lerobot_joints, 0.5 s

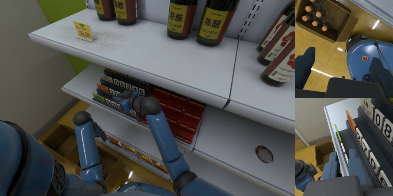R joints -42 20 109 23 -68 -18, 480 254 1045, 37 83 -43, 91 -42 -3, 19. L joints 32 -5 115 0 -110 -28, 349 386 786, 0 0 -100, 7 -100 0, 94. Torso joints 636. Base. Head 13 51. Camera 104 17 1556, 62 14 -77, 22 -98 0
{"right_j1.pos": -41.8, "right_j2.pos": 19.6, "right_j3.pos": 109.3, "right_j4.pos": 23.5, "right_j5.pos": -68.0, "right_j6.pos": -18.0, "right_grip.pos": 20, "left_j1.pos": 32.4, "left_j2.pos": -4.6, "left_j3.pos": 114.7, "left_j4.pos": 0.2, "left_j5.pos": -110.1, "left_j6.pos": -28.4, "left_grip.pos": 100, "t1.pos": 635.8, "forward.pos": 0.0, "left.pos": 0.0, "turn_left.pos": 0.0, "pan.pos": 12.6, "tilt.pos": 50.8}

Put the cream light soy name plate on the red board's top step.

{"right_j1.pos": -42.6, "right_j2.pos": 20.9, "right_j3.pos": 107.1, "right_j4.pos": 23.0, "right_j5.pos": -66.8, "right_j6.pos": -19.9, "right_grip.pos": 20, "left_j1.pos": 32.5, "left_j2.pos": -4.6, "left_j3.pos": 114.5, "left_j4.pos": 0.3, "left_j5.pos": -110.0, "left_j6.pos": -28.5, "left_grip.pos": 100, "t1.pos": 635.8, "forward.pos": -0.1, "left.pos": 0.0, "turn_left.pos": 0.0, "pan.pos": 12.7, "tilt.pos": 50.8}
